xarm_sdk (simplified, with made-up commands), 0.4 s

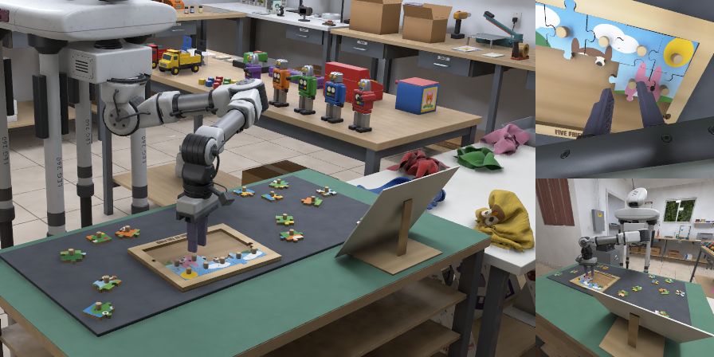R 701 -195 60, 0 0 -100, 24 -97 0, 30. Base. Camera 1732 -1289 750, -57 75 -33, 78 62 5
arm.set_servo_cartesian([701.2, -195.1, 60.1, 180.0, 0.0, 13.9])
arm.set_gripper_position(234)
base.move(0.0, 0.0, 0.0)

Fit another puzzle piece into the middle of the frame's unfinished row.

arm.set_servo_cartesian([694.1, -105.6, 70.1, 179.9, -0.2, 19.1])
